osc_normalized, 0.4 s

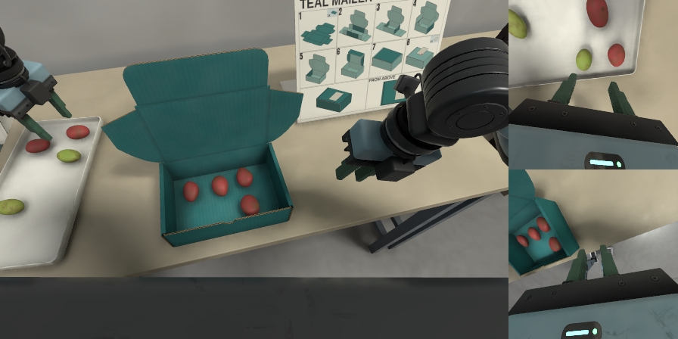R 407 -170 939, 15 18 -97, 1 -98 -18, 26. L 567 453 893, 1 2 -100, 97 -23 1, 59. Base. Camera 184 0 1297, 54 0 -84, 0 -100 0

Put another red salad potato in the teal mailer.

[0.000, 0.000, 0.000, 0.000, 0.000, 0.000, 0.52, 0.291, 0.152, -0.050, -0.034, 0.025, 0.431, -0.08, 0.000, 0.000, 0.000]
